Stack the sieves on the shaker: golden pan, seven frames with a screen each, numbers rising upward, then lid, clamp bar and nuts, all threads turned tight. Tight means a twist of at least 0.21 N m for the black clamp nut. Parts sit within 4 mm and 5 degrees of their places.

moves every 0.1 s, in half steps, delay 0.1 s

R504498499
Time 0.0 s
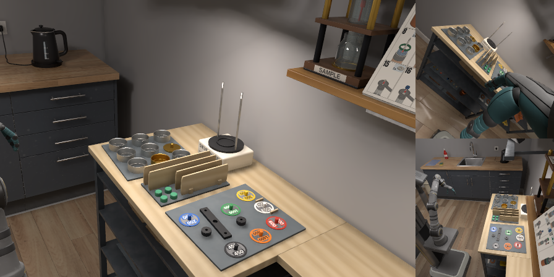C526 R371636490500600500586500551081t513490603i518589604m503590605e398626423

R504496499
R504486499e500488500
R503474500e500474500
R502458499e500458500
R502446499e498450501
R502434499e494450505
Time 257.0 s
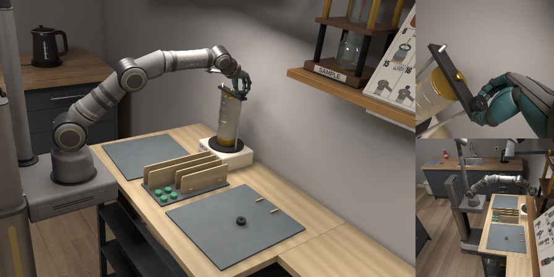C526 R548623611523597512570475567027t511518604i520557605m505558605e451594551

R502496499533626514500i499493498
R502494499532624513500t504513497
R503494500527614511500
R501494502522596508500
R500494503514564504500
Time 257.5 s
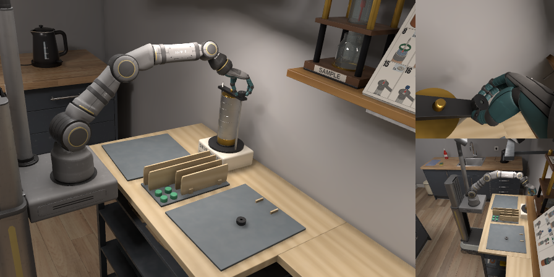C526 R548623610522597514597480484026t512519604i520558605m505557605e445596567

R498496501
Rt505515497
hold
hold
Rt503511498i499496499m500497499
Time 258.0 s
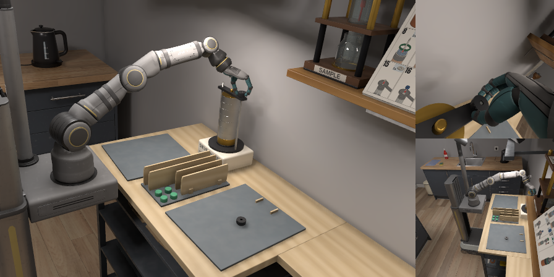C526 R548623610524596513588484456025t511519605i520557605m505557605e450605572

R498496501499494498500t501504500i500499500m500499500
R500496500495478497500t500499500i500501500m500501500
R500498500489456493500t500499500i500501500m500501500
R500500500479422491500t500498500i500502500m500502500
R500502500474394488500t500498500i500503500m500502500
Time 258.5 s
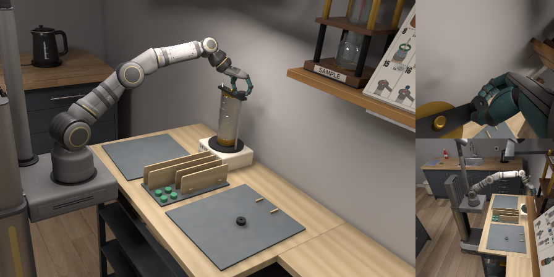C526 R549622611524596513592481466029t512517605i520558605m505558605e447601571

R499502498469374485500t500496500i500505500m500505500
R500500500467366483500t500497500
R500496500468364480500t501499500
R501494502469366479500
R503492497475384482500t501501500
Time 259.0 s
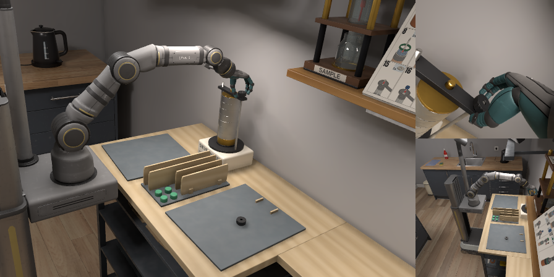C526 R548624611522597511583475550038t512513605i520563605m505563605e448592555

R503492495481406487500
R502496493489442493500
hold
R500500497499490498500
hold
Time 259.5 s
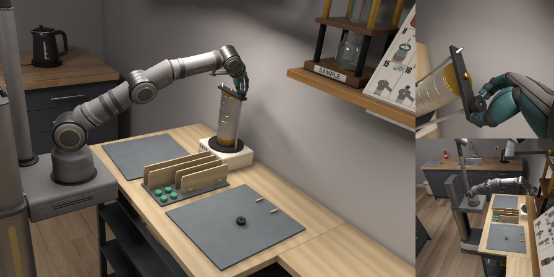C526 R548622611524596513536479591037t513514605i520564605m505564605e461605551

hold
hold
R500500497501502502500t500506500i500495500m500495500
R500500497501504502500
R500500497501506502500t500506500i500495500m500495500
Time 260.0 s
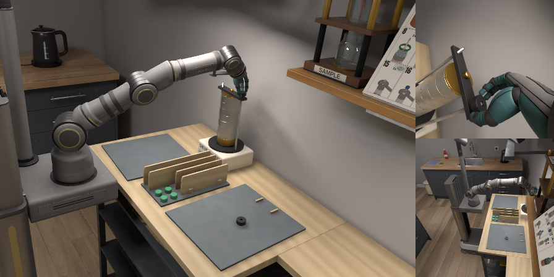C526 R548623611524596513536479591032t513516605i520561605m505561605e461606551

R500500500503512500500t500500499i500495500m500495500
R498500501508528504500i500499500m500495500
R500500500514550507500t500506499i499499500m500499500
R499500498520580512500t501513498i499497499m500499499
R499500498524602513500t502516497i499495499m500497498
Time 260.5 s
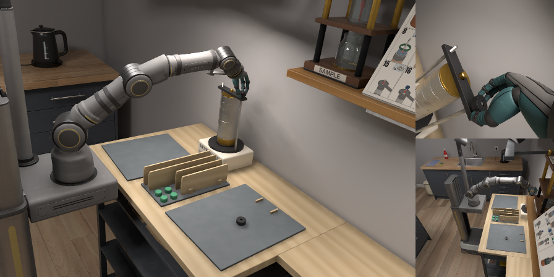C526 R548623611524596513553476581028t512518604i520558606m505558606e457599549

R500500500529618515500t504516497i499494499m500495498
R500498500531624515500i499493498m500494498
R501496502533626514500
R501494502532624513500t505513497
R501494502527614511500
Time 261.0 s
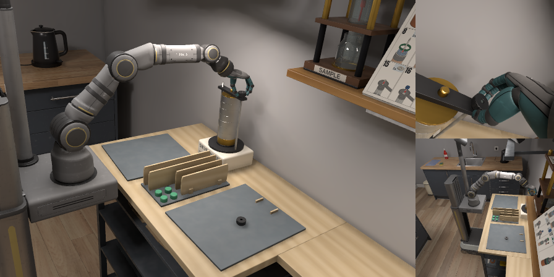C526 R548623610522597513597477510026t511520604i520559605m505558605e444592560

R501494502522596508500
R501496502514564504500
hold
R500496503503512500500
hold
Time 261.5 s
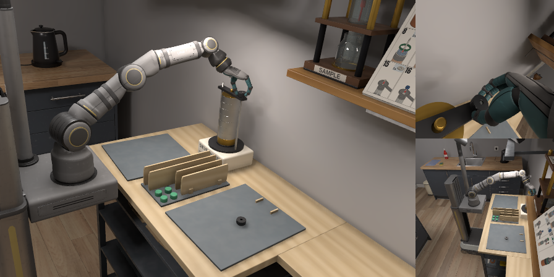C526 R548623610524596513589484457026t511519605i520558605m505557605e449604572

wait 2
Rt505515497
Rt503508498i500497499m500498499
R501498502499496498500t500500499i500499500m500499500
R501498502496486498500t500499500i500501500m500501500
R500498500492468496500t500499500i500502500m500502500
R500498500485440492500t500499500i500503500m500503500
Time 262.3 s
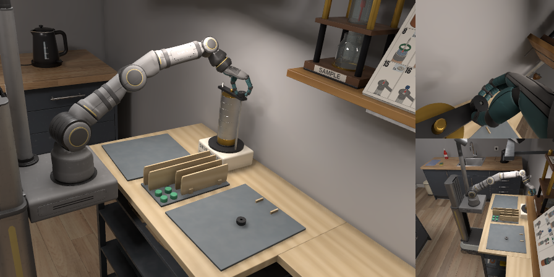C526 R549623610524596513589483458028t511517604i520558605m505557605e449604572

R499500498477408488500t501498500i500503500m500503500
R499502498471384485500t501497500i500504500m500505500
R499502498467370483500t501498500
R500498500466364482500t501499500
R501494502468364480500t501500500
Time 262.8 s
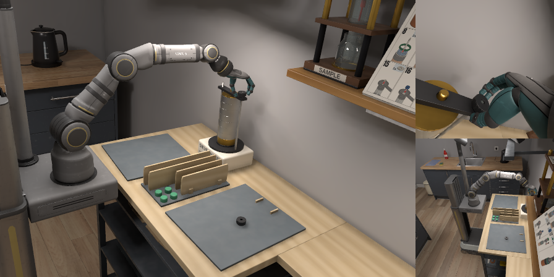C526 R548624611523597512594475522036t512514604i520563605m505563605e444591560

R503490500472374482500
R503492497479394484500
R503494495487424490500
R502498493493456495500
hold
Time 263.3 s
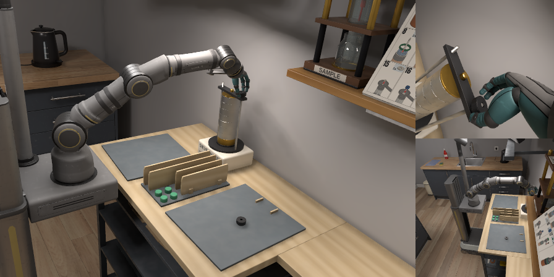C526 R548623611525596512543478588037t512514604i520564605m505564605e459601550

hold
hold
R500500500
Rt500503500i500498500m500498500
R500500500500502500500t500505500i500495500m500496500
R500500500500504500500t500505500m500496500
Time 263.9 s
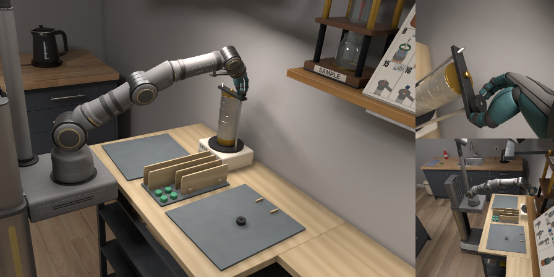C526 R548623611524596513535479591036t513515604i520563605m505564605e461606551

R500498500501506502500t500505500i500495500m500496500
R500498500504510502500t500499500i500495500m500496500
R501498502508528504500i501500500m500496500
R500500500512550505500i500501500m500496500
R499500498519580510500m500495500
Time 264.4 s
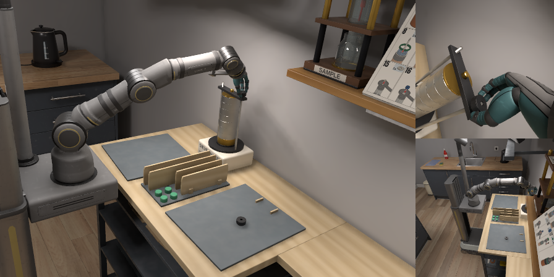C526 R549623611524596513541478588029t512516605i520558605m505558605e460602550

R497500500524602513500t501505500i499497500m500499500
R500500497529618515500t501511498i499494499m500497498
R500498497531624515500t502515497i499492498m500494497
R502494496533626514500m500493497
R500492497532626513500t502513497i499492498m499491497
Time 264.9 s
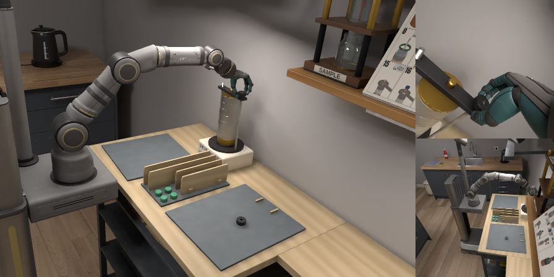C526 R548624611522597512589475537026t512519604i520557605m506558605e446591557

R500490497527614511500
R499490498522596508500m500492498
R497492500515564506500t502513497i499494498m500494498
Rt506515497i499493498
Rt508514497
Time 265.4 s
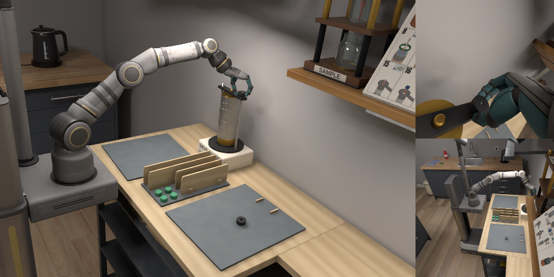C526 R549623610524596513591483461025t508518604i520556605m505556605e448603571

hold
hold
hold
R498496501500498500500t502507499i499496499m500497499
R498496501499492498500t499500500i500499500m500500501
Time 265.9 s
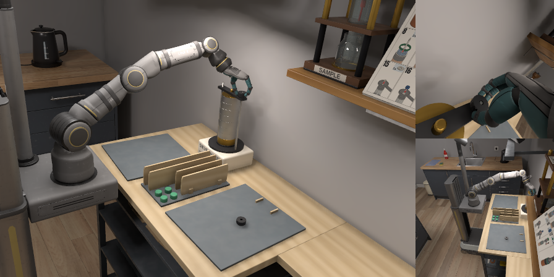C526 R548623610524596513588484456025t511518604i520557605m505556605e450606572

R500496503495476497500t500499500i500501500m500501500
R498498501489456493500t500499500i500502500m500502500
R500500500481424490500t500498500i500502500m500502499
R499502498474394488500t500497500i500503500m500502500
R499502498469374485500t500496500i500504500m500503500
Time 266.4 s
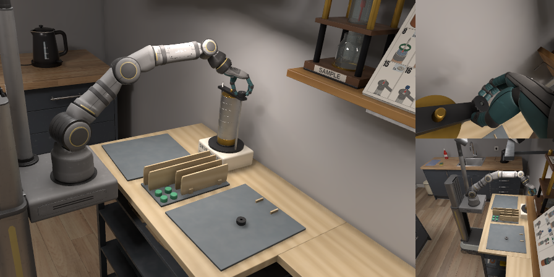C526 R548623611524596513596478484031t510516604i520559606m505559605e445598569

R500500500467366483500i500504500m500504500
R501498502468364480500t502500500m500504500
R503494500470366480500
R503492497476382484500
R503492495481406487500
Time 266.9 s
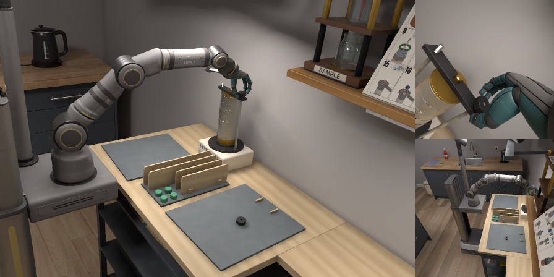C526 R548623612523597511564476573038t512514604i520564606m505564605e451593552

R502496493491442492500
hold
R499500496499490498500
hold
hold
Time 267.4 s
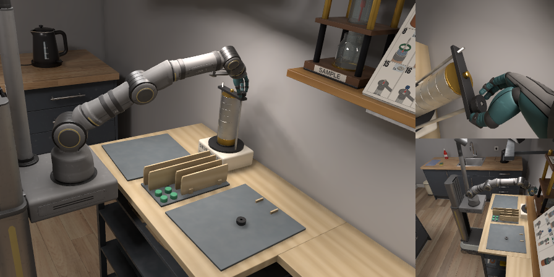C526 R548623611524596513535479591037t512514604i520564606m505564605e461605551

hold
R502500499501502502500t501506500i500494500m500495500
R502498499501504502500
R502498499501506502500i500494500m500495500
R500498500504512502500t500499500i500494500m500495500
R500498503508528504500i500499500m500495500
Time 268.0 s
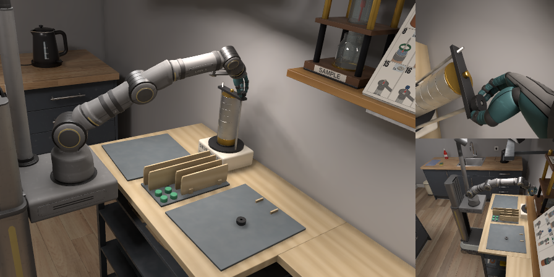C526 R548623611524596513537479590029t513517604i520558606m505559605e461605551

R500500500514550507500m500495500
R500500500519580510500t501504499i499496499m500499499
R499502498524604513500t501510499i499494499m500498499
R500500497529618515500t502515497i499492498m500495497
R500498497531624515500t502515497i499493498m500493497
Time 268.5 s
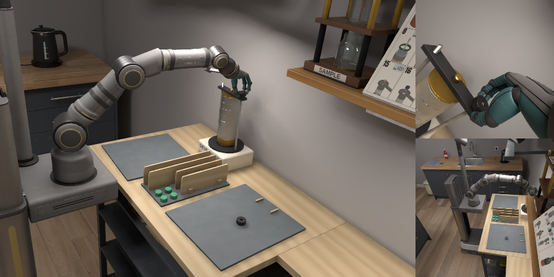C526 R548623611523597512576474560027t512517604i520556606m505557606e451594551

R502494496533626514500i499492498m500492497
R500492497532626513500t503512498
R502492499527616511500
R500494500522598508500
R497494500515564506500
